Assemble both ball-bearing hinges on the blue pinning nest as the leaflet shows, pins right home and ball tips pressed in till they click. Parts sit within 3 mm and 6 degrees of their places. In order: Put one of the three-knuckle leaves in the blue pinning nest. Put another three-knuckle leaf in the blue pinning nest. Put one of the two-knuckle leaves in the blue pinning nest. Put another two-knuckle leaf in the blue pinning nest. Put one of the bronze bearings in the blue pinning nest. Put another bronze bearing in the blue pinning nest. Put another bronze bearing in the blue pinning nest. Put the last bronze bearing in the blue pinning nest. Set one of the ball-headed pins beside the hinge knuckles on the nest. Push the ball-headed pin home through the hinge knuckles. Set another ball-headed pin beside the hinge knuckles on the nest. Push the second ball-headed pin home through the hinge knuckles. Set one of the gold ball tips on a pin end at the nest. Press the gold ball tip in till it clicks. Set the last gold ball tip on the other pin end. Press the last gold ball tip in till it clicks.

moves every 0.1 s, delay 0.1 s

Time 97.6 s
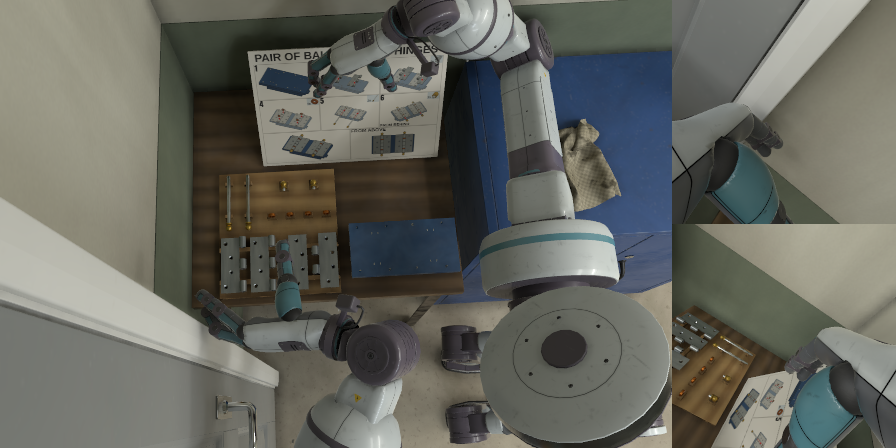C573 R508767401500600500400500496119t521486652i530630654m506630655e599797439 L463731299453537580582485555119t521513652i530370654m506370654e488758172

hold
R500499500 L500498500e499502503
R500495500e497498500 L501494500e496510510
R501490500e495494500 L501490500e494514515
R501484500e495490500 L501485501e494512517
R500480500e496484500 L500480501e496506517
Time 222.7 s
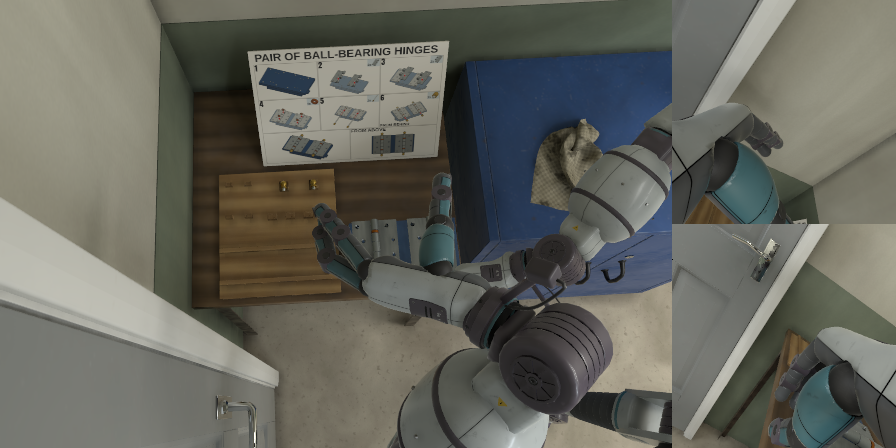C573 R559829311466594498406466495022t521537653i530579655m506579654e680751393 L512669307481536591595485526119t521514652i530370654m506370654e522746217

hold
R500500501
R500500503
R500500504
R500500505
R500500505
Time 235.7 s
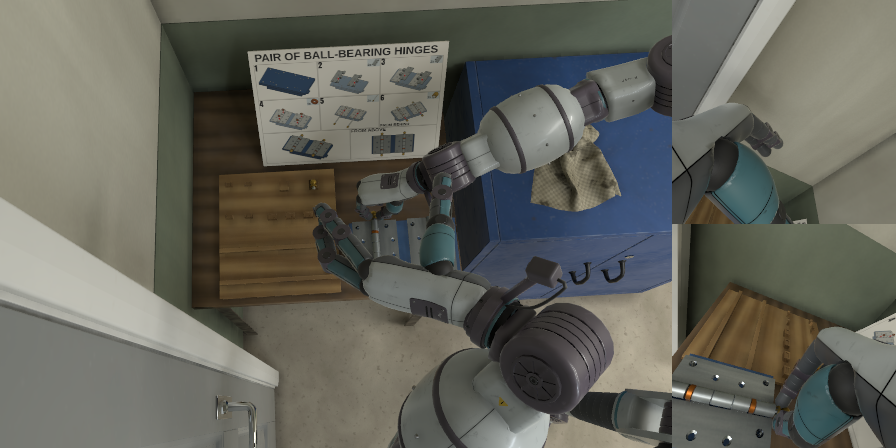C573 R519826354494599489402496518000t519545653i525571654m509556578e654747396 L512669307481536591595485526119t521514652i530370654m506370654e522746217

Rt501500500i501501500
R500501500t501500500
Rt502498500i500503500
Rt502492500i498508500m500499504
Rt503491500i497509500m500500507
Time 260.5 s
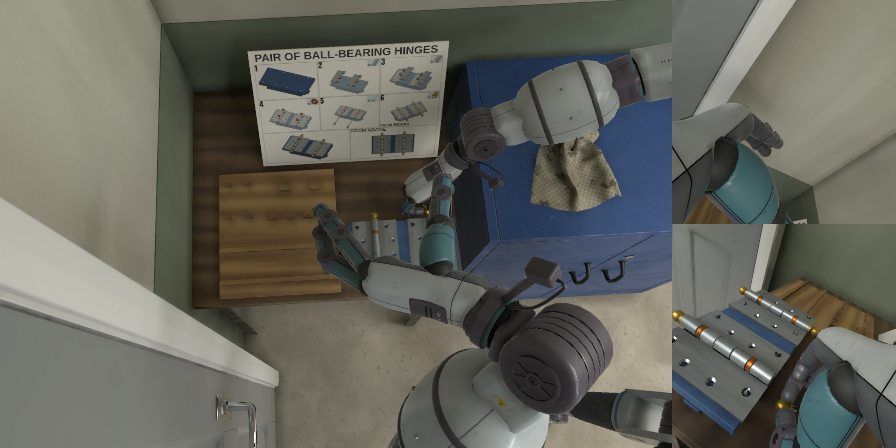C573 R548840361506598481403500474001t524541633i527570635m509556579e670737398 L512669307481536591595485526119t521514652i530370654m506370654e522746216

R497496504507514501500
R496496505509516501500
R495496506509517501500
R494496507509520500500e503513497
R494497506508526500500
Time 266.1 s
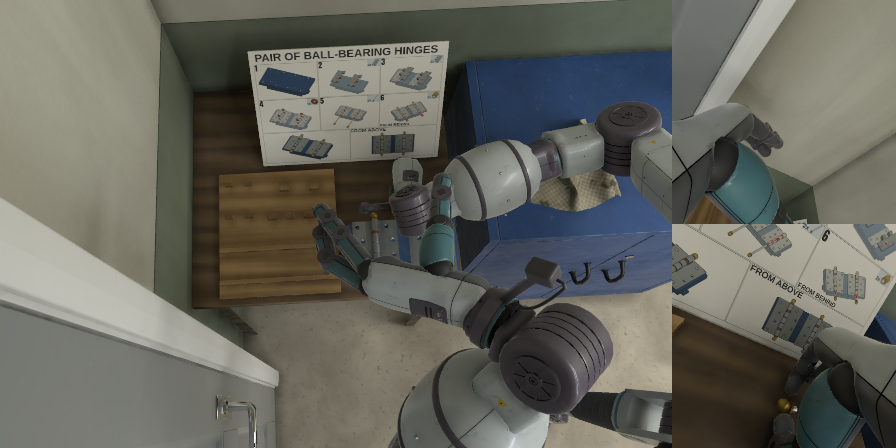C573 R535845374499600500515500599014t524534633i526582636m509554593e641778379 L512669307481536591595485526119t521514652i530370654m506370654e522746216

R500495499500481500500
R500494500500475500500
R501493499500471500500
R501492499500469500500e525470519
R501492499499467501500
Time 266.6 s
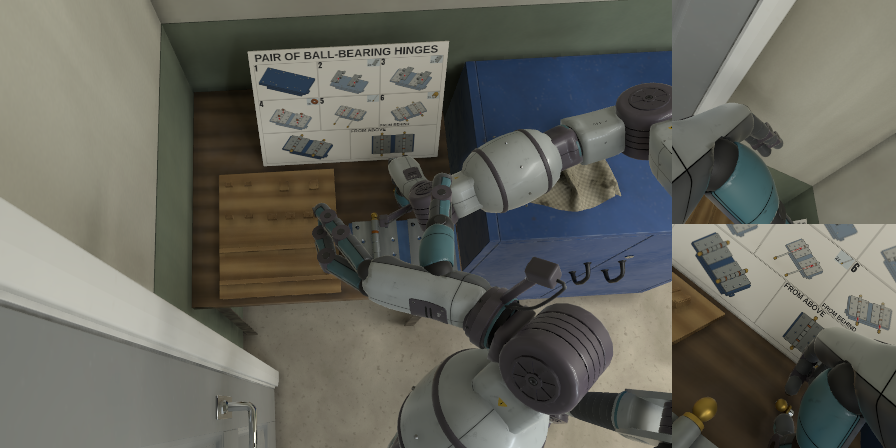C573 R535843374500600501480499598014t524534633i526582636m509554593e649771385 L512669307481536591595485526119t521514652i530370654m506370654e522746216

R500491500499467501500
R501492499499468500500
R500492499499468501500
R500491500499468501500
R501492500498468501500
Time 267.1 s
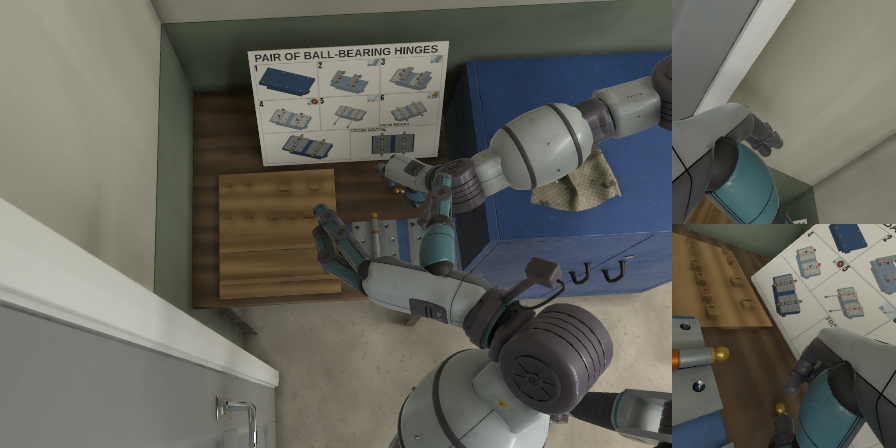C573 R535838373500600501425499566014t524534633i526582636m509554593e660756393 L512669307481536591595485526119t521514652i530370654m506370654e522746216

R501491501498468501500
R500492501499468501500
R498494501499468500500
R497496501499469500500
R495497503499471501500
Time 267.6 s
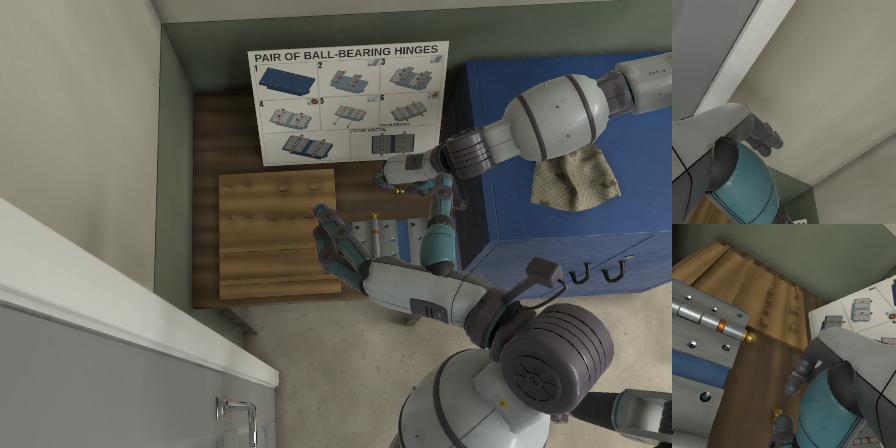C573 R535834372500600501401500514014t524534633i526582636m509554593e666744397 L512669307481536591595485526119t521514652i530370654m506370654e522746216

R495499503499473501500e491487504
R495500502499474500500e487491503
R494499502499475500500
R493500501499475500500
R493501501499473499500
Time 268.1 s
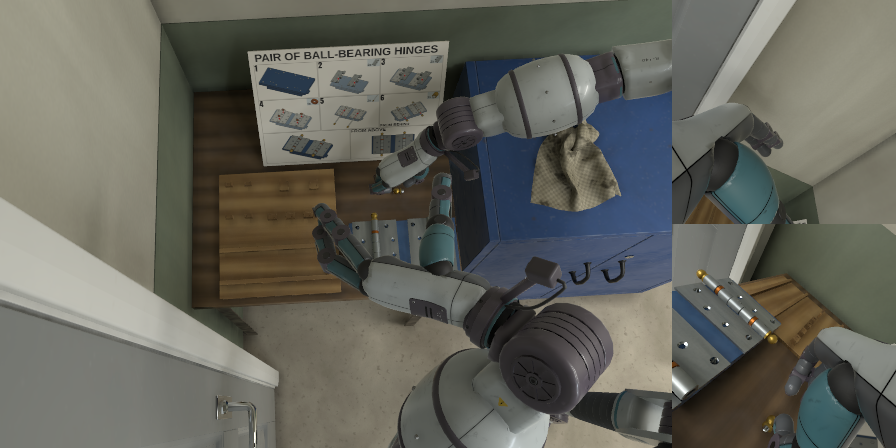C573 R532834373499600501406500466014t524534633i526582636m509554593e662739398 L512669307481536591595485526119t521514652i530370654m506370654e522746216

R493501501499471499500
R493500500499469500500
R493501500500468500500
R493501501500468499500
R494503500500468498500
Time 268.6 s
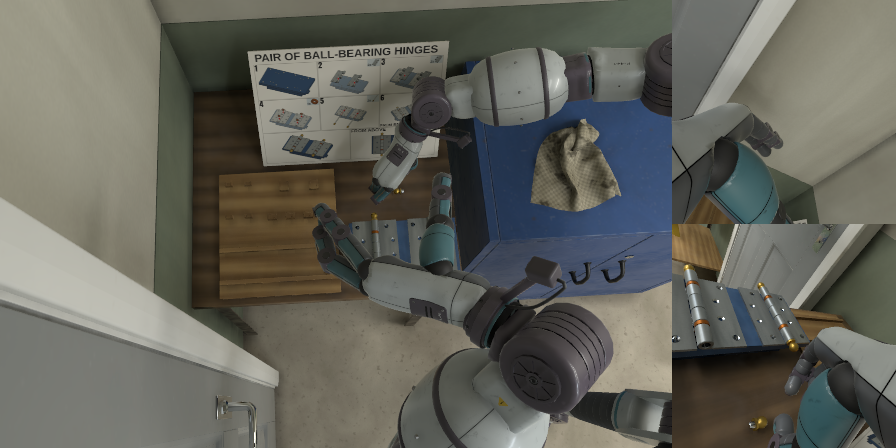C573 R529834373498600500433499425014t524534633i526582636m509554593e651746396 L512669307481537591595485526119t521514652i530370654m506370654e522746216

R496503500500470498500e465511492
R498505500500474498500e468507492
R499504501501480499500
R499502500501486499500
R501503500501492498500
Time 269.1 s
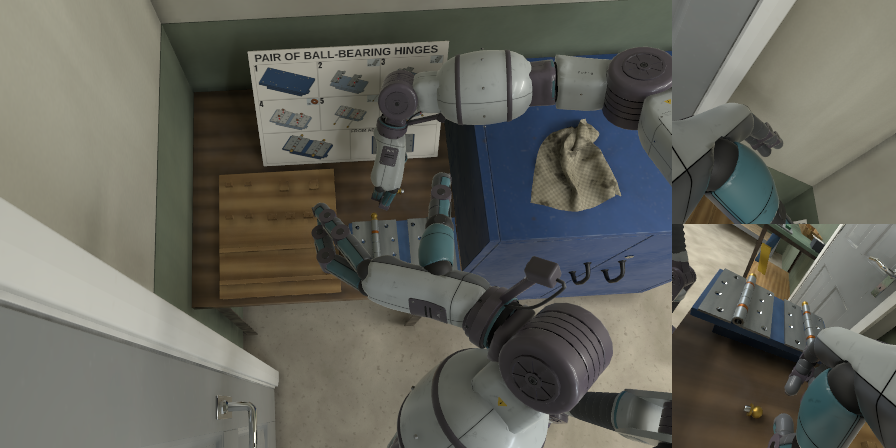C573 R527836373498600500479499402014t524534633i526582636m509554593e636752392 L512669307481536591595485526119t521514652i530370654m506370654e522745216

R500501500500497499500
hold
R500500500
hold
hold
R505501500
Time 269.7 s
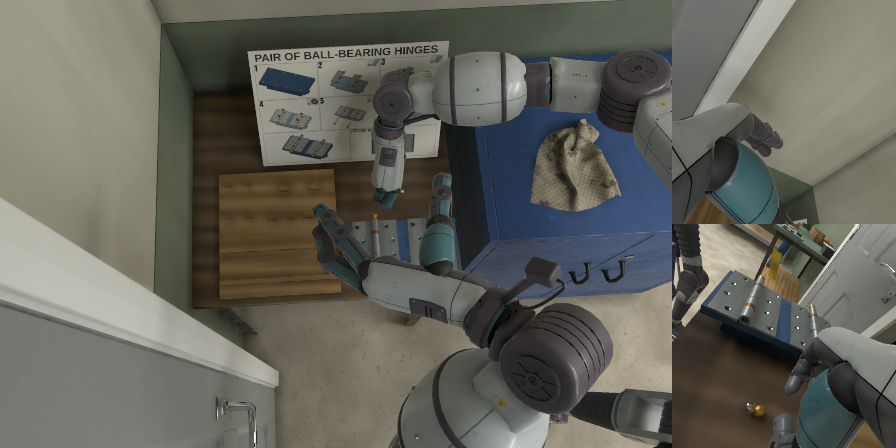C573 R527836373499600500484499401014t524534633i526582636m509554593e634753391 L512669307481536591595485526119t521514652i530370654m506370654e522746216

R509503499500499500500
R513506499
R514507498500498500500
R511508499
R505507499
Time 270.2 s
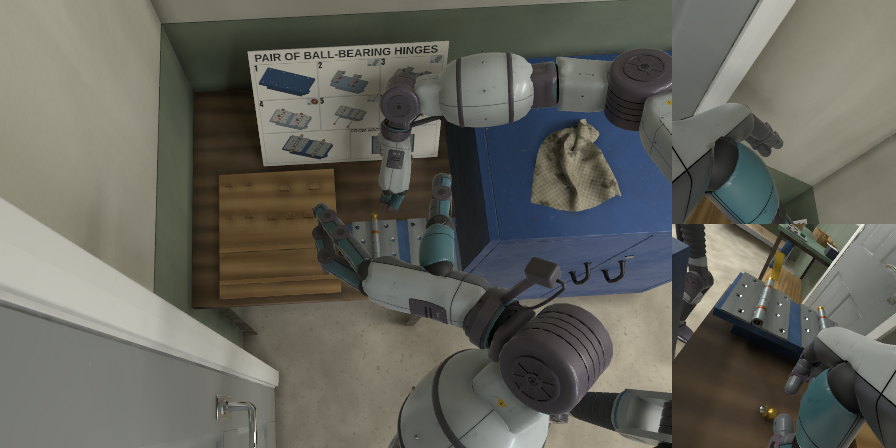C573 R532838373499600500485500401014t524534633i526582636m509554593e638752392 L512669307481536591595485526119t521514652i530370654m506370654e522746216

R501505500
hold
hold
hold
hold
R500503500
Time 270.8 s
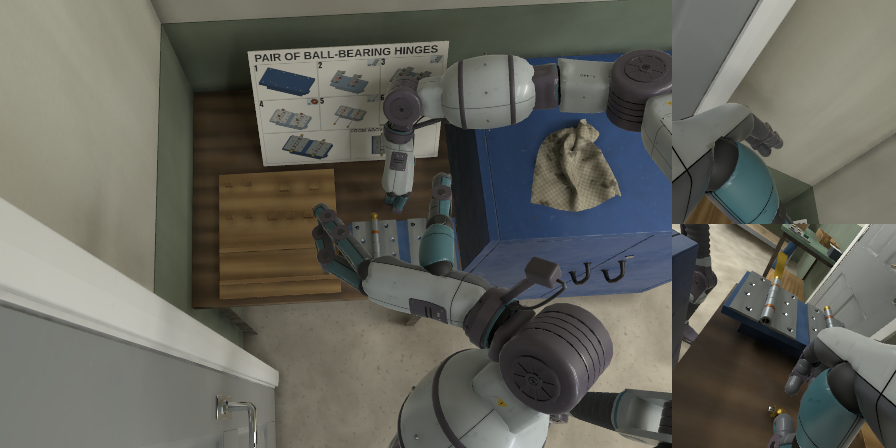C573 R533840373499600500486500401014t524534633i526582636m509554593e638753391 L512669307481536591595485526119t521514652i530370654m506370654e522746216

R500505500
R500506500
R500506500
R500506500
R500506500
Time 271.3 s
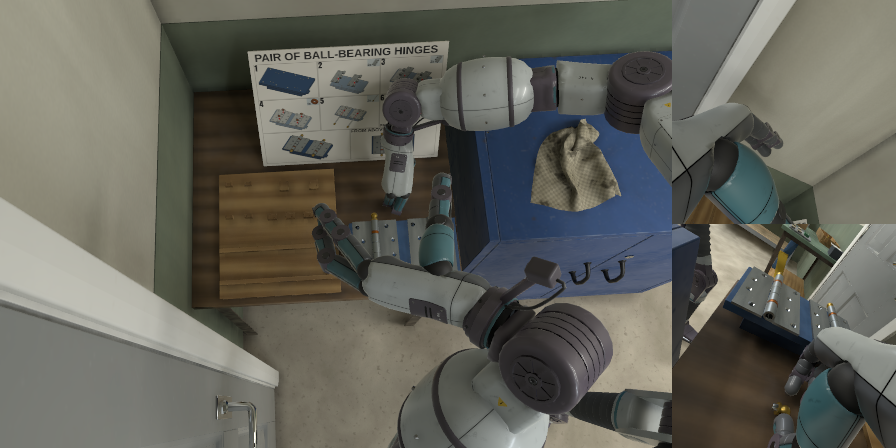C573 R533843373499600500486500401014t524534633i526582636m509554593e638754391 L512669307481536591595485526119t521514652i530370654m506370654e522746216

R500505500
R500506500
R500506500
R500506500
R500499501
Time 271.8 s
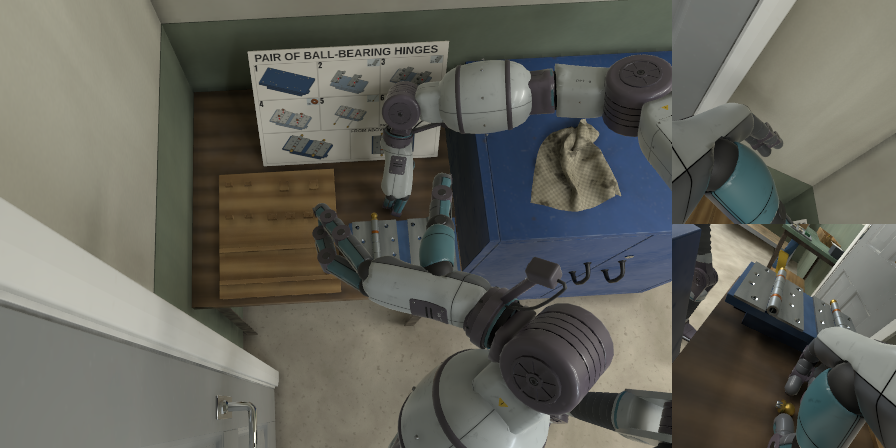C573 R533845372499600499486499401013t524534633i526582635m509554593e637756390 L512669307481536591595485526119t521514652i530370654m506370654e522746216

hold
hold
hold
R500500500
hold
Rt500503500i501496500
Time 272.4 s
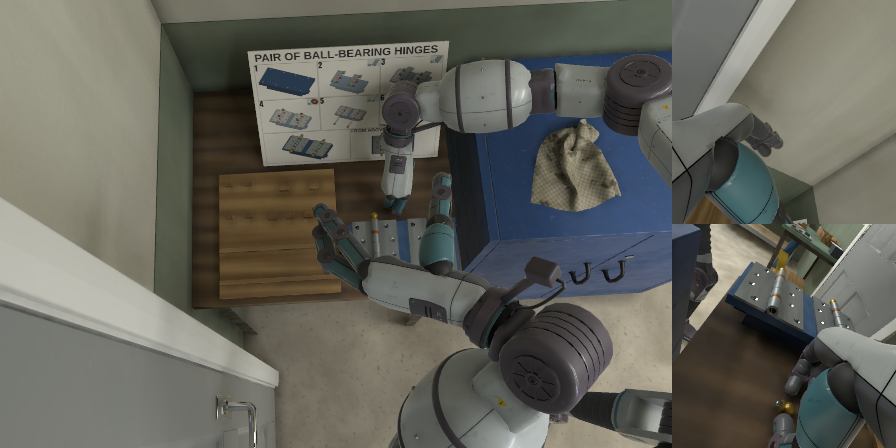C573 R533845373499600500486500401014t524534633i526582635m509554593e637756390 L512669307481537591595485526119t521514652i530370654m506370654e522746216

Rt500504500i501495500
Ri501495500
Rt500503500i500495500
Ri500495500
Rt500502500i501495500
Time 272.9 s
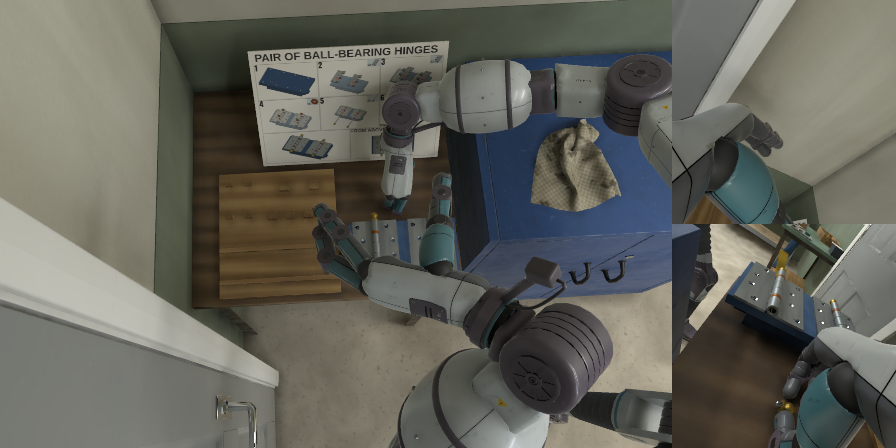C573 R533845373499600500486500401007t524538634i527577635m509554593e637756390 L512669307481536591595485526119t521514652i530370654m506370654e522746216

Rt500503500i501495500
Rt500504500i501495500
Rt500501500i500498500
R500501500t500501499i500499499
Rt500503497i500497497m500500496
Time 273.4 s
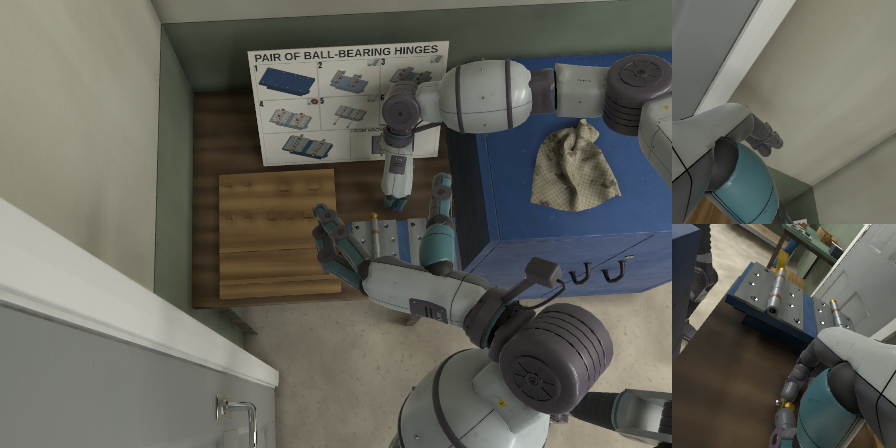C573 R533845373499600500486500401001t524541634i527571636m509554593e637756390 L512669307481536591595485526119t521514652i530370654m506370654e522746216

hold
Rt500505498i500496498m500500496
R500501500i501496499m500500496
Rm500500496
R500501500m500500496
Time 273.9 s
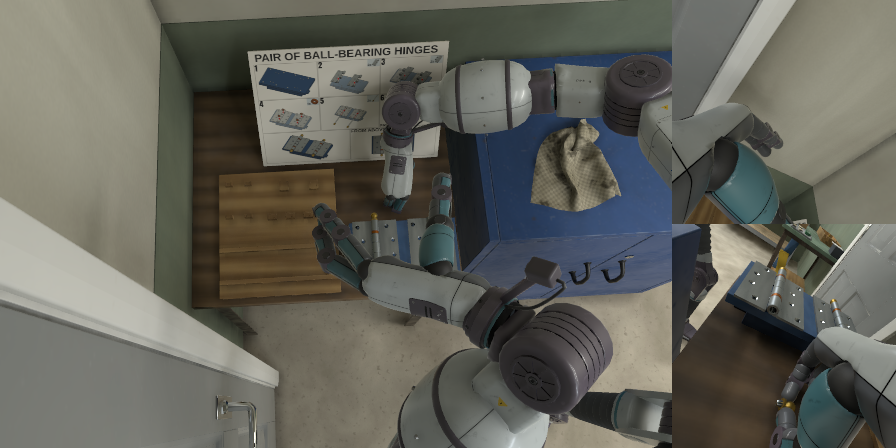C573 R533845373499600500486500401001t524541633i527570635m509555588e637756390 L512669307481536591595485526119t521514652i530370654m506370654e522746216

R500502500m500500496
hold
Rt501504499m500500496
hold
R500501500
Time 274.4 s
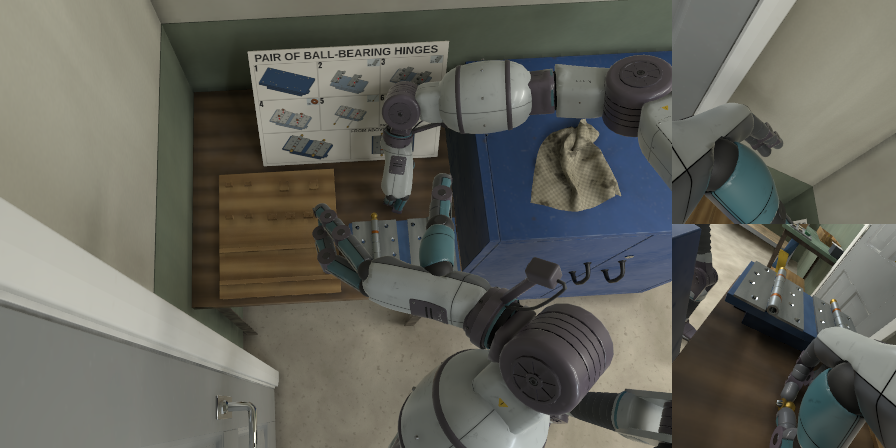C573 R533845373499600500486500401001t524541633i528570635m509555582e637756390 L512669307481536591595485526119t521514652i530370654m506370654e522746216

Rm500501498
hold
hold
R500497500
R500493500
R500491500
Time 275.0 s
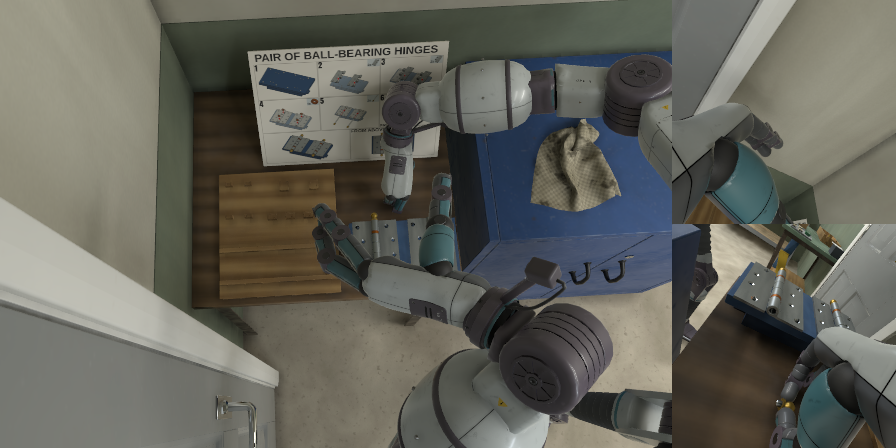C573 R533845373499600500486500401001t524541633i528570635m509556578e637756390 L512669307481536591595485526119t521514652i530370654m506370654e522746216

R500490500
R500490500
R500491500
R500495500
hold
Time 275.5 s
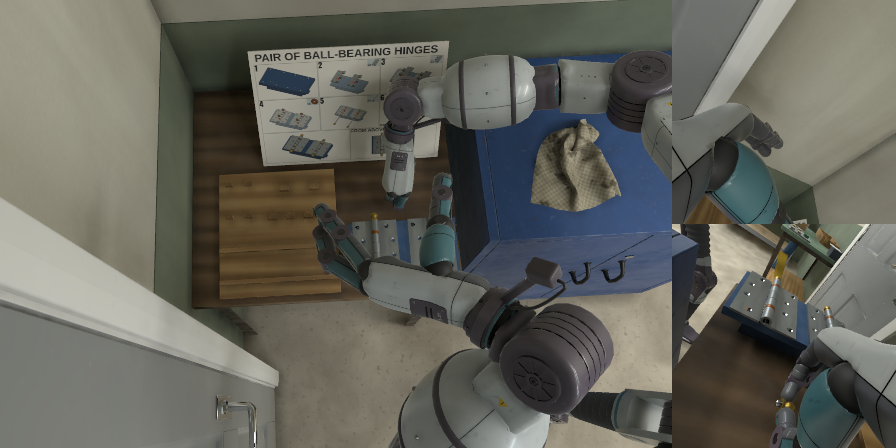C573 R533840373499600500486500401001t524541633i528570635m509556578e638754391 L512669307481536591595485526119t521514652i530370654m506370654e522746216

hold
hold
R500493500500504500500
R500486499500508500500
R500478500500513500500
R500473500500516500500
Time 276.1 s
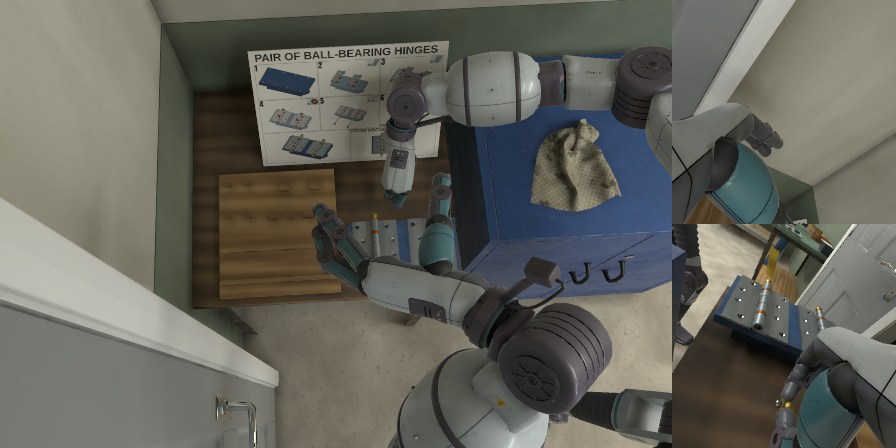C573 R533836373499600500478500402001t524541633i528570635m509556578e641752392 L512669307481536591595485526119t521514652i530370654m506370654e522746216

R500468500500518500500
R497468500499520500500
R489473501499523501500e515483507
R479480502499524501500e506488504
R469489503499524501500e494496501
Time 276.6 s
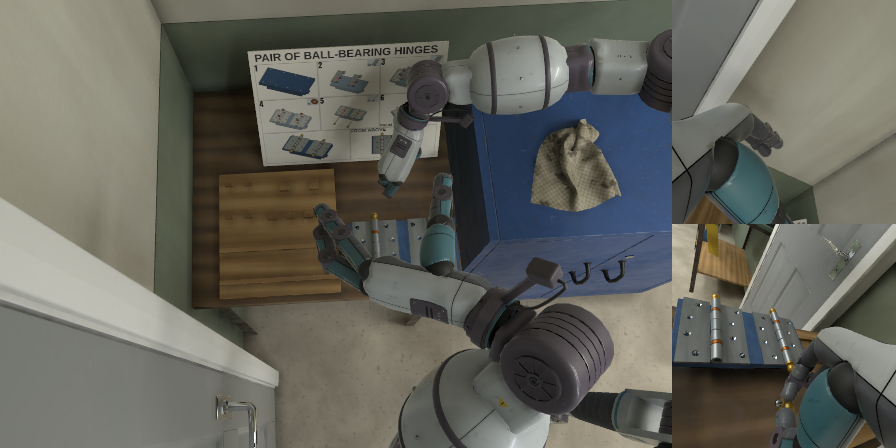C573 R531822373500600500448500414001t524541633i528570635m509556578e650744396 L512669307481536591596485526119t521514652i530370654m506370654e522746216

R463496504500524500500
R460501504500524500500
R459500504500523501500
R459500504501523501500
R460500504501523501500
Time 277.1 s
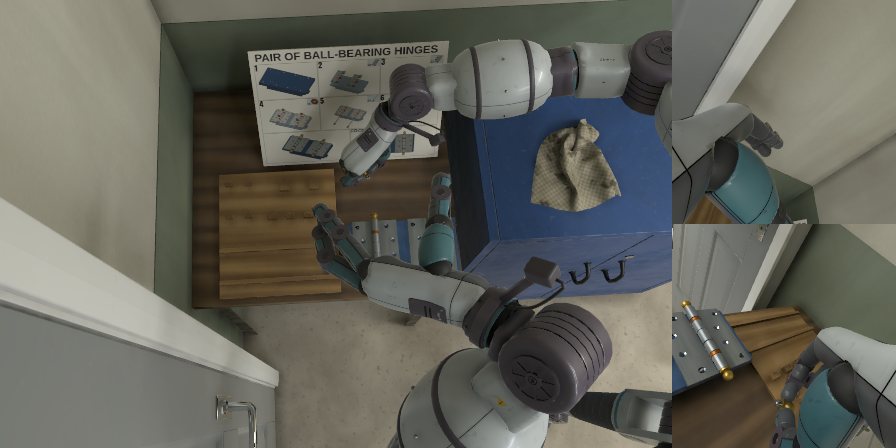C573 R510819375501600499415500448001t524541633i528570635m509556578e643744395 L512669307481537591595485526119t521514652i530370654m506370654e522746216

R459500503501523501500
R460501504501523501500
R460502503501524501500e472504491
R462505503501523501500e472504490
R472516502502516501500
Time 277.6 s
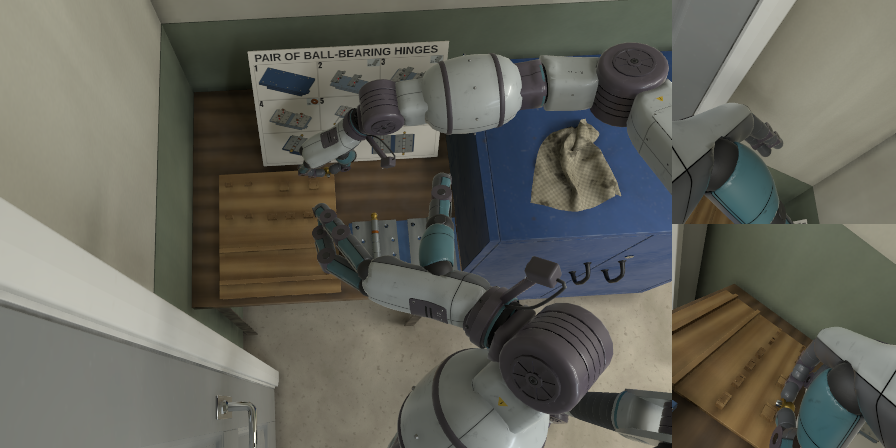C573 R492819376501600498401501484001t524541633i528570635m509556578e629748391 L512669307481537591595485526119t521514652i530370654m506370654e522746216

R484530502502509500500
R493534502
R498529501501501501500
R501522500
R501515499
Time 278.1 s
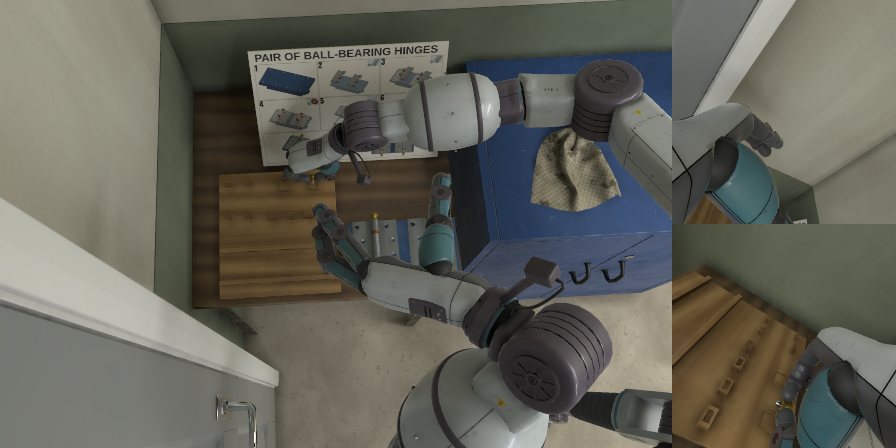C573 R483832377500600499400500500001t524541633i528570635m509556578e621754386 L512669307481537591595485526119t521514652i530370654m506370654e522746216

R500508500
hold
hold
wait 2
R501502500
R500505499
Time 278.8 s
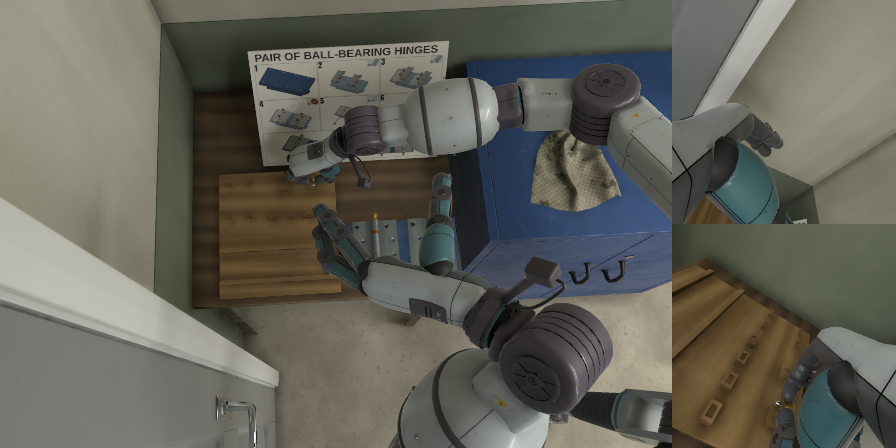C573 R483835377500600500400500500001t524541633i528570635m509556578e621755385 L512669307481536591595485526119t521514652i530370654m506370654e522746216

R500507499
R500506500
R501506501
R500506500500500501500
R500506500
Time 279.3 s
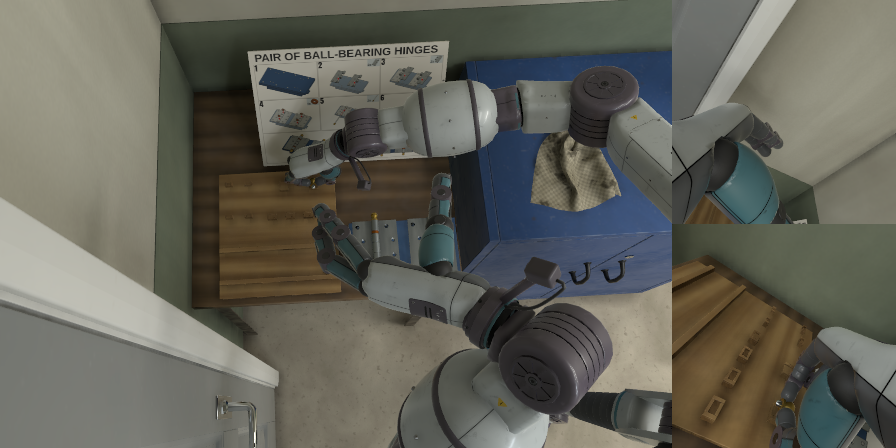C573 R483838377500600499400500500001t524541633i528570635m509556578e620757385 L512669307481536591595485526119t521514652i530370654m506370654e522746216

R500506500
R500505500
hold
R500500500
hold
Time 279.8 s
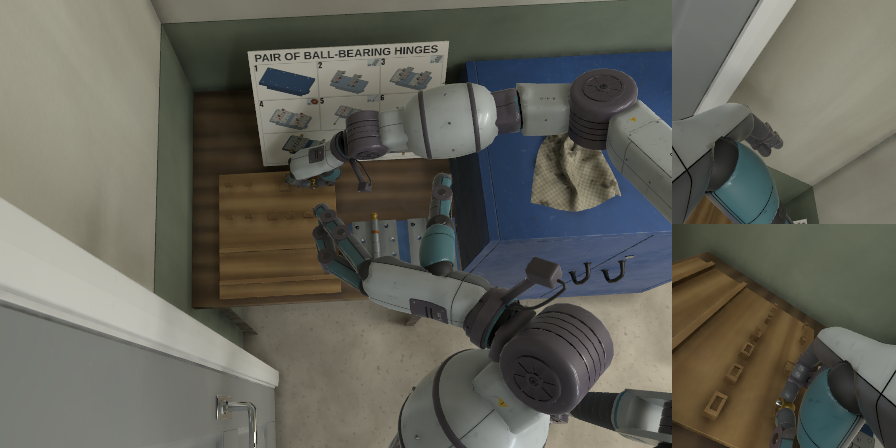C573 R483840377499600499400499500001t524541633i528570635m509556578e620758384 L512669307481536591595485526119t521514652i530370654m506370654e522746216

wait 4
Rt501503499i500498499
Rt500501500i500499500
Rt500499500i500501500
hold
Rt500499500i500501500
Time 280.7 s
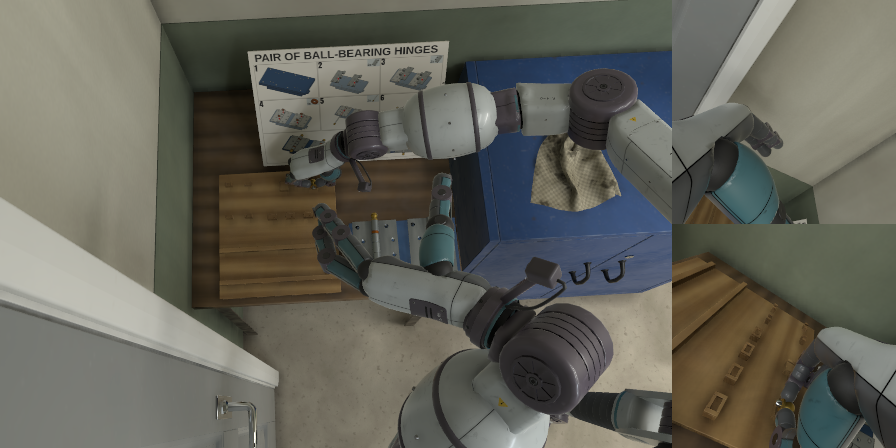C573 R483840377499600499400499500002t524541634i528570635m509556578e620758384 L512669307481536591595485526119t521514652i530370654m506370654e522746216

Rt500499500i500501500
Rt500496500i500504500
Rt500492500i499511500m500499505
Ri498512500m500498509
Rt500496500i498507500m500499510
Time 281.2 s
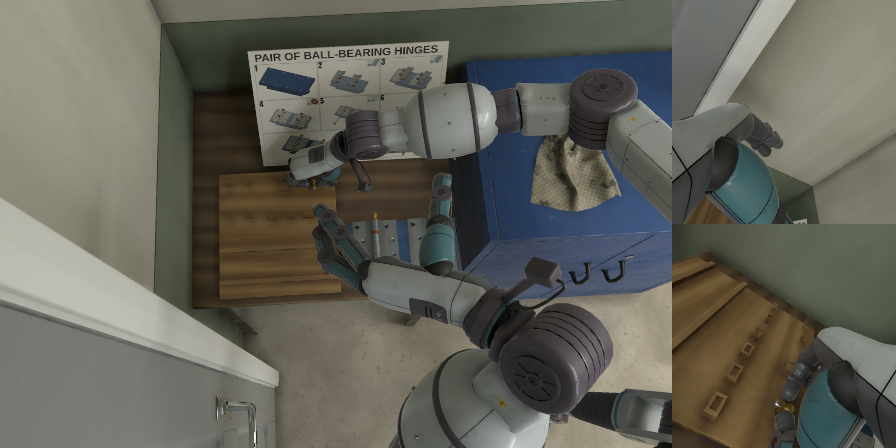C573 R483840377499600499400499500008t524537633i527575635m509555579e620758384 L512669307481536591595485526119t521514652i530370654m506370654e522746216

Rt499500500m500500508
Rt500502500i500499500m500501505
Rm500500504
hold
hold
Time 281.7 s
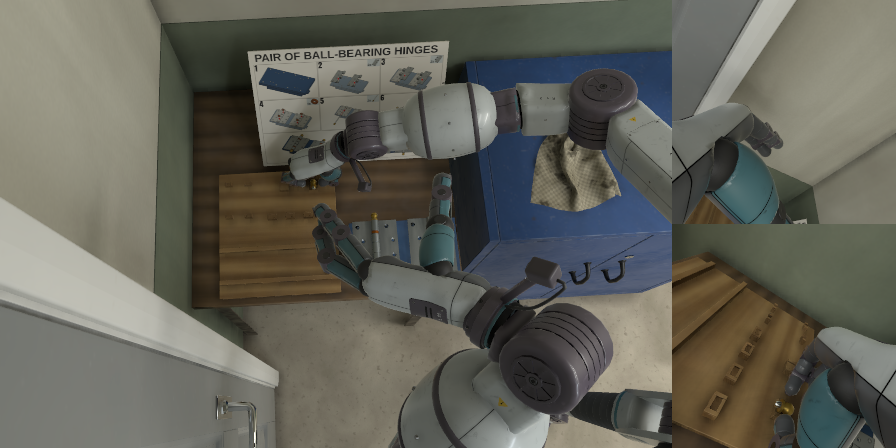C573 R483840377499600500400499500013t524534633i526582635m509554592e620758384 L512669307481536591595485526119t521514652i530370654m506370654e522746216

R500492499
R500483499
R500474500
R501473501
R500476501
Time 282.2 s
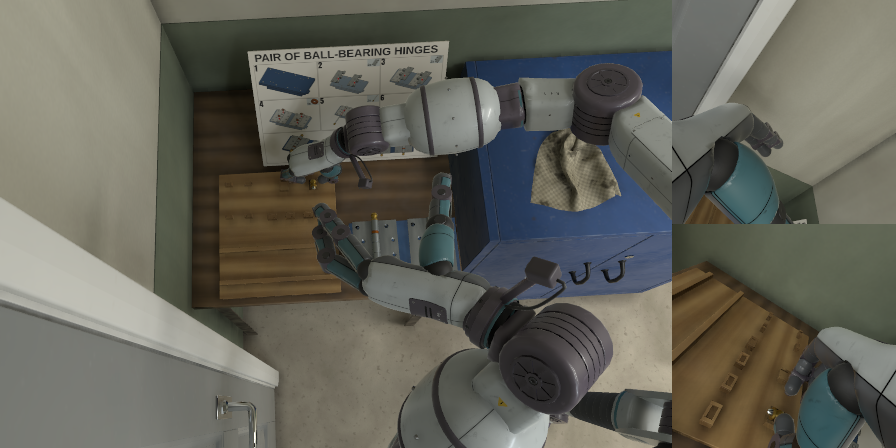C573 R483833377499600500400499500013t524535633i526582635m509554593e621756386 L512669307481536591595485526119t521514652i530370654m506370654e522746216

R500483500
R500492500
hold
R500500500
hold
hold
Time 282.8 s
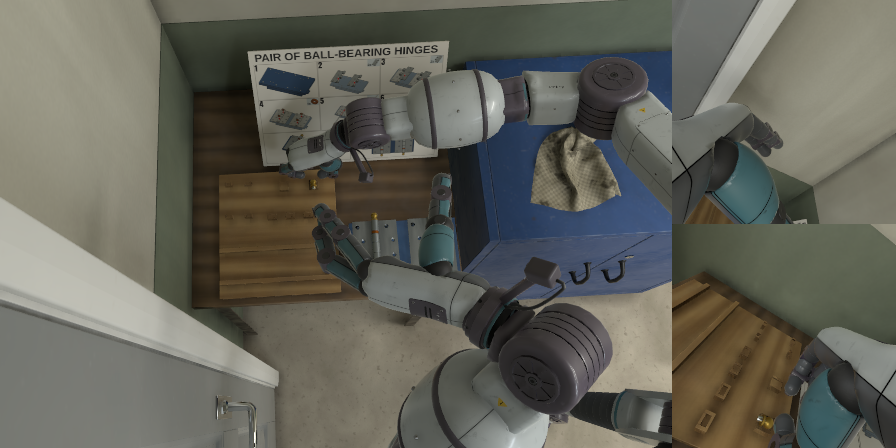C573 R483827377499600500400499500013t524535633i526582635m509554593e622753387 L512669307481536591595485526119t521514652i530370654m506370654e522746216

hold
Rt500499502i499502503
Rt500493509i497511513
Rt501478519i496529519
Rt501465518i497539514
Rt499464509i499533504
Rt498474501i500515499
